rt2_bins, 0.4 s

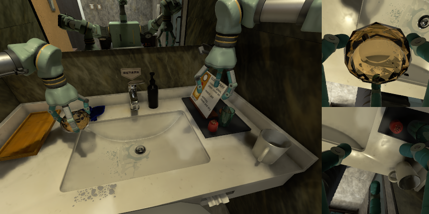R 520 -278 253, 0 -1 -100, -16 -99 1, 80, tips 0 -48 146, 41 24 147, -42 24 146. L 568 238 145, -1 -1 -100, 78 -63 0, 94, tips 0 57 147, 45 -24 147, -50 -27 147. Base. Head -10 36. Camera 113 -15 503, 79 -14 -59, -17 -98 0

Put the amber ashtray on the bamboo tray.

0 128 128 128 128 128 128 111 128 128 128 128 128 128 128 128 128 141 198 108 128 128 128 113 128 128 128 128 128 128 128 128 128 128 128 128 128 128
